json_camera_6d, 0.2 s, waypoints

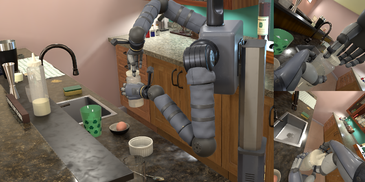R -19 -91 1797, 7 94 33, -18 -31 93, 53, tips 16 14 124, 21 83 125, 4 81 125, -12 75 121, -28 77 109. L -16 -28 1827, 4 -15 99, 100 -6 -5, 53, tips 15 -10 124, 20 -77 126, 4 -79 126, -13 -83 122, -27 -87 110. Camera 1748, -7 -94 -33
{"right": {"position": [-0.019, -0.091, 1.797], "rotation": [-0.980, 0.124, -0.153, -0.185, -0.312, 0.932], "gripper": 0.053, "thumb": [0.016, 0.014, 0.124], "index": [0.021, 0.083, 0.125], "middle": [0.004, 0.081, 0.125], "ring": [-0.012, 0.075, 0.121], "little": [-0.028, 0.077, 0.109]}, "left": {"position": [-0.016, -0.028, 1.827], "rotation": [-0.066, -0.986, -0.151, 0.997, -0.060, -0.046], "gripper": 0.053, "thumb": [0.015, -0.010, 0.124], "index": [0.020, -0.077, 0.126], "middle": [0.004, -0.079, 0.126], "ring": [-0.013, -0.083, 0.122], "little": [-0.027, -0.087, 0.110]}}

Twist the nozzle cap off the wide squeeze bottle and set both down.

{"right": {"position": [-0.018, -0.092, 1.797], "rotation": [-0.805, 0.255, -0.536, -0.589, -0.230, 0.775], "gripper": 0.038, "thumb": [0.018, 0.049, 0.115], "index": [0.020, 0.062, 0.122], "middle": [0.005, 0.068, 0.122], "ring": [-0.012, 0.075, 0.121], "little": [-0.028, 0.077, 0.109]}, "left": {"position": [-0.015, -0.029, 1.825], "rotation": [-0.064, -0.986, -0.151, 0.997, -0.058, -0.045], "gripper": 0.038, "thumb": [0.018, -0.046, 0.116], "index": [0.020, -0.057, 0.122], "middle": [0.004, -0.067, 0.122], "ring": [-0.012, -0.078, 0.121], "little": [-0.027, -0.089, 0.110]}}
